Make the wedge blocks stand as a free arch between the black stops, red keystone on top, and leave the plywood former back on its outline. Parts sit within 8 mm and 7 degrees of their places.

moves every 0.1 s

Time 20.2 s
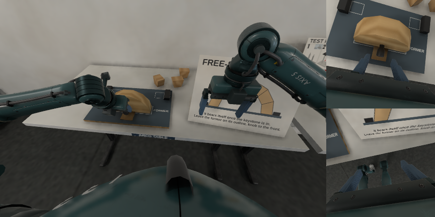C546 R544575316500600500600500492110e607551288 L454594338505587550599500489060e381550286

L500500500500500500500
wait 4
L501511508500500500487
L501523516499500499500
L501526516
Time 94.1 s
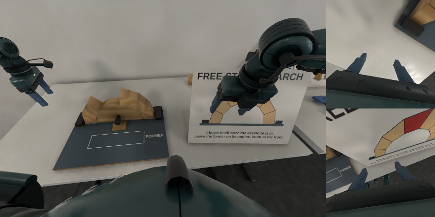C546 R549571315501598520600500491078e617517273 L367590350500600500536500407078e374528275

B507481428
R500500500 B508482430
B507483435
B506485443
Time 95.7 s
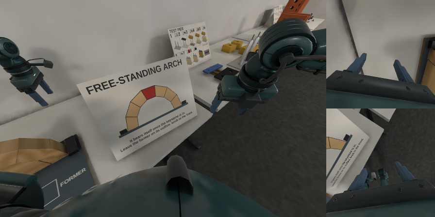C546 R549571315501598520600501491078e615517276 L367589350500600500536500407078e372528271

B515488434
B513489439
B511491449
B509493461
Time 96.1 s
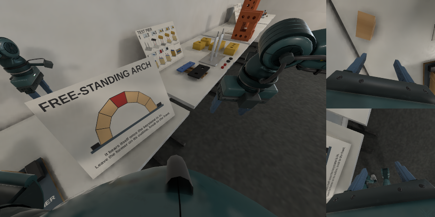C546 R549571315501598520600501491078e616517275 L367589350500600500536500407078e372528273

B506496476
hold
hold
hold
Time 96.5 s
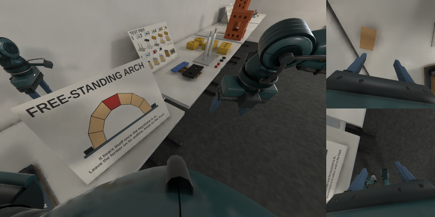C546 R549571315501598520600501491078e618517274 L367589350500600500536500407078e374528275

hold
hold
hold
hold
L507500515
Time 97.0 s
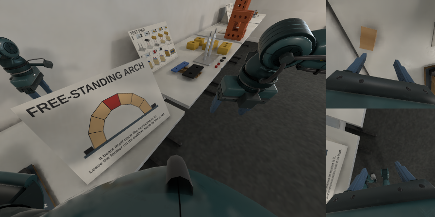C546 R549571315501598520600500491078e617517274 L367589350500600500536500407078e374528275

L514500528
L516500530500501500500
L512500524
L507500514
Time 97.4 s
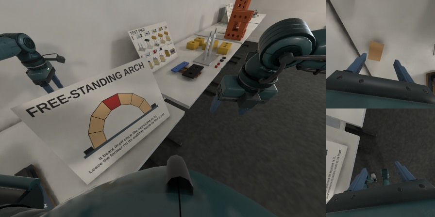C546 R549571315501598520600500491078e617517274 L373590361500600500536500407078e381528287

hold
hold
hold
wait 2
L499500499
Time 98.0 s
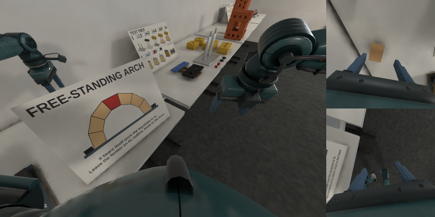C546 R549571315501598520600500491078e617517274 L373590363500600500536500407078e382528288

hold
hold
hold
L495513505500500500490
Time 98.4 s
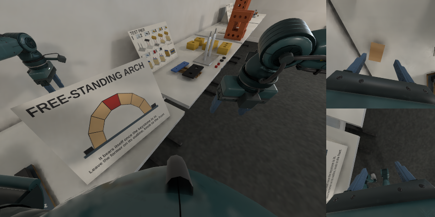C546 R549571315501598520600500491078e617517274 L373590362500600500536500407078e382528288

L490526509
L491531507499500500500
L496529503
L499527502e505510505
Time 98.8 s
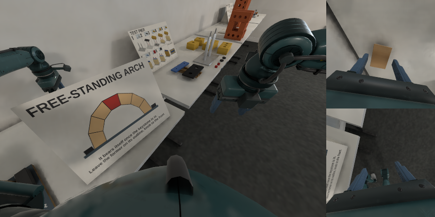C546 R549571315501598520600500491078e617517274 L370603365500600499536499407068e386534293

L499524500e503507502
L500514500
hold
hold
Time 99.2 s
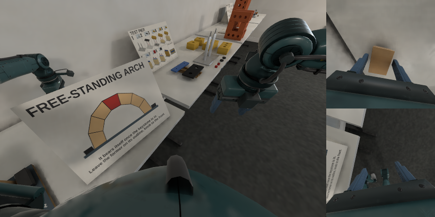C546 R549571315501598520600500491078e617517274 L370608365500600499536499407068e387536294

L500499500500500500460
L500500500500500500460
L500500500500500500460
L500500500500500500460
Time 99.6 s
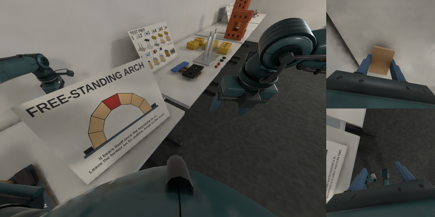C546 R549571315501598520600500491078e617517274 L370608365500600499536499407050e387536294

L500500500500500500460
L500500500500500500490
L500500500500500500490
L500500500500500500490
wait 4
R500487500 L501488500
R500475500 L503476499501501499500
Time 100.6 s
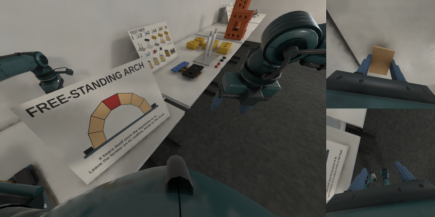C546 R549567315501598520600500491078e617516273 L370605365500600500536500407049e386535293

R500473499 L511470494502504496500
R500479500 L521470489502508493500
R500488500 L533469484502512489500
L541466480503514486500e482490475
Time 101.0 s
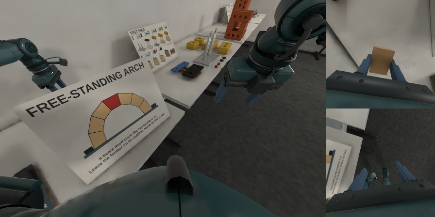C546 R549560315501598520600500491078e617513272 L381591360513599503522500403049e380530285

L544464478503515485500e485491477
L545464478502516485500
L543466478500516485500
L539469479499514486500
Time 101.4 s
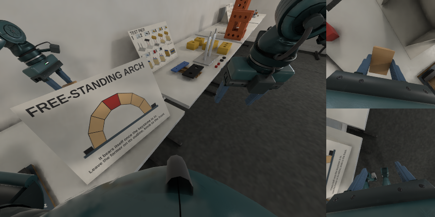C546 R549559315501598520600500491078e616513273 L400576350534594500500500400049e374527276

L530476484499511489500
L520483490500507492500
L510491495
hold
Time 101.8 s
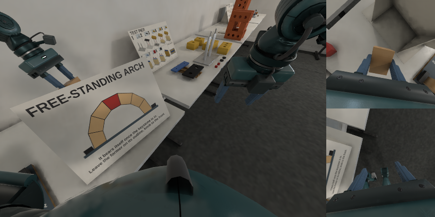C546 R549559315501598520600500491078e616513273 L407570347542591497491501400049e373527274

L501500500499501500500
hold
L500500500500500500500
hold
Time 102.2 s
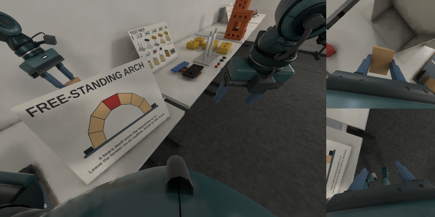C546 R549560315501598520600500491078e616513272 L407570346542591496490500400049e374527275

B500499503
B500496508
B499493515
B499491521
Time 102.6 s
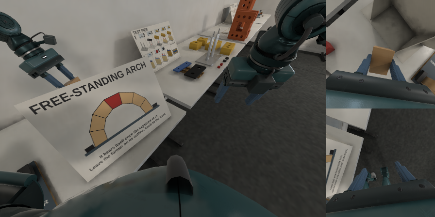C546 R549560315501598520600500491078e616513272 L407570346542591496491500400049e373527276

B499488526
B499485531
B499483537
B499481543
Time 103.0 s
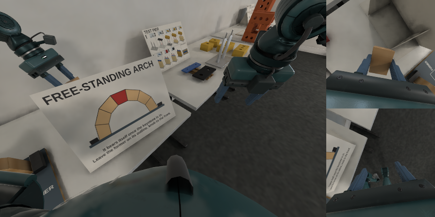C546 R549560315501598520600500491078e616513271 L407570346542591496491500400049e373527277

B499478548
B499476553
B499474557
B499472562
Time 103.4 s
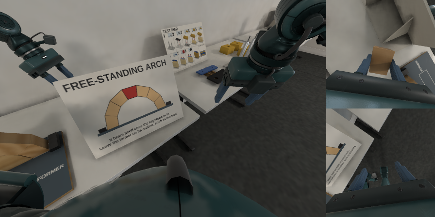C546 R549560315502598520600500491078e616513273 L407570346542590496491500400049e374527275

B500470566
B500468569
B499467572
B499466575
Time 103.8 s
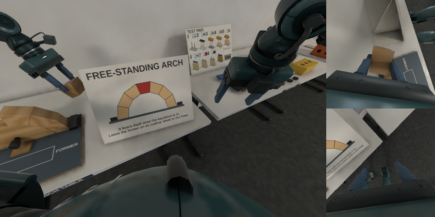C546 R549560315501598520600500491078e616513270 L407570346542591496491500400049e373527279

L500500500 B499464578
B500463580
B500463582
B500463582
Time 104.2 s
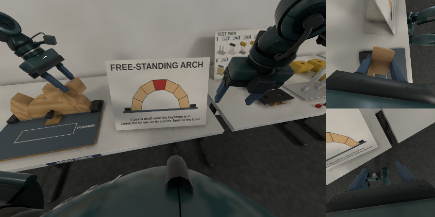C546 R549560315501598520600500491078e616513269 L407570347542590496491500400049e373527279

B499462583
B499461585
B500461584
B500462584
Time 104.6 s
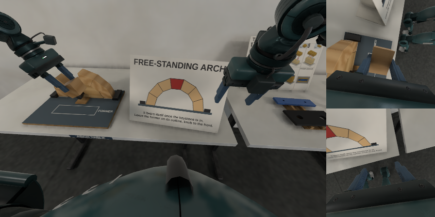C546 R549559315502598520600500491078e616513269 L407570347542590496491500400049e373527279

B500462584
B499463582
B499463580
B499464578
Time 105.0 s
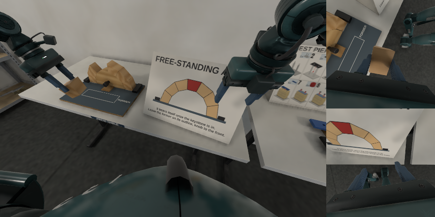C546 R549559315502598520600500491078e616513269 L407570347542590496491500400049e373527279

B500465577
B500467573
B499468571
B499470567
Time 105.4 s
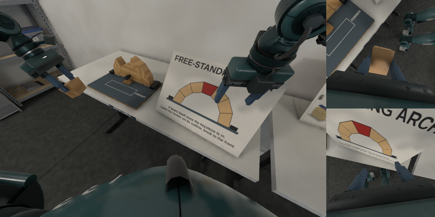C546 R549560315501598520600500491078e616513270 L407570347542590496491500400049e373527278

B499471564
B499473558
B499475554
B499478549
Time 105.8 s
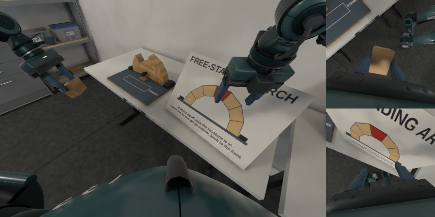C546 R549560315501598520600500491078e616513271 L407570347542590496491500400049e373527277

B499480545
B499482539
B499484534
B499487528
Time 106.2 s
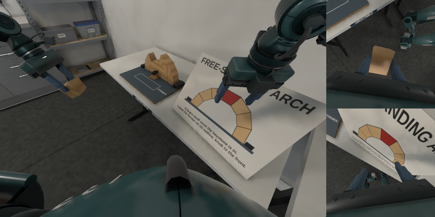C546 R549560315501598520600500491078e616513271 L407570347542591496491500400049e373527276

B500490522
B500493517
B499495511
hold
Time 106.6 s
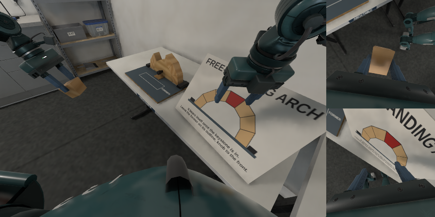C546 R549560315501598520600500491078e616513272 L407570347542590496491500400049e374527274

hold
hold
hold
hold
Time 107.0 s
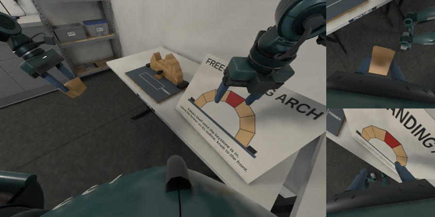C546 R549560315501598520600500491078e616513273 L407570347542591496491500400049e374527275

R510494505499509500500
R521488511497520501500
R532483517495530502500
R540479521494537502500
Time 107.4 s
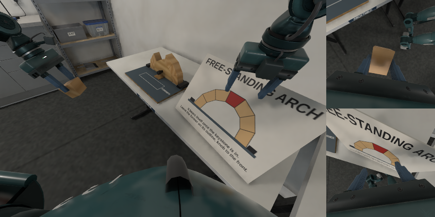C546 R557555320505599515594501465078e617513271 L407570347542591496491500400049e374527275

R543476523494541503500e500493495
R543475523495542504500e499492496
R543475523496542505500e497493500
R543475524496542505500e495493503
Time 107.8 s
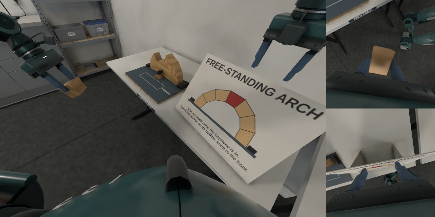C546 R578543332504600503547501412078e617510270 L407570347542591496491500400049e374527275

R543475525497542506500e493493505
R541475526499542506500e490488506
R542476526500543506500e487485507
R542476527501543506500e484487511
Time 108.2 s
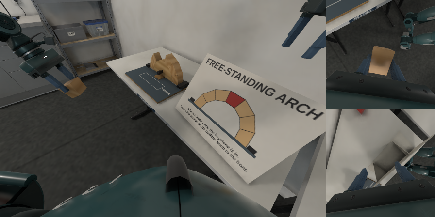C546 R597532343494600501484500401078e612505273 L407570347542591496491500400049e374527275

R540485524502542506500e487494512
R539497521503542505500
R538516515504543504500
R535533509504542504500
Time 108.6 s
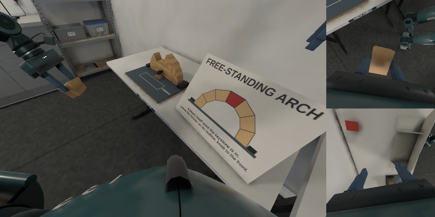C546 R613534351490599511428500431078e610505275 L407570347542590496491500400049e374527275

R534545505505543504500
R533550504506542503500
R534551503506542502500
R535551502507543501500
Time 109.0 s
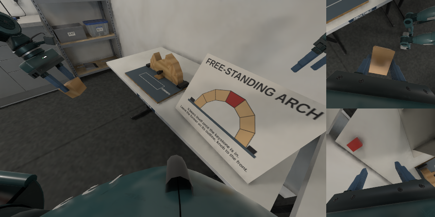C546 R628555353497597525401500488078e621515266 L407570347542590496491500400049e374527275

R534550501507543500500
R535551501506543499500
R535551500506543498500
R535549499506542497500
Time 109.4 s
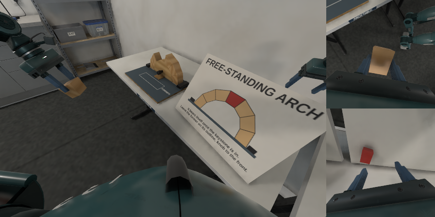C546 R643578353517594530414500551078e626524261 L407570347542591496491500400049e374527275

R534547498505540496500
R530541499504535496500
R522531499503527496500e493505515
R514520499502518497500
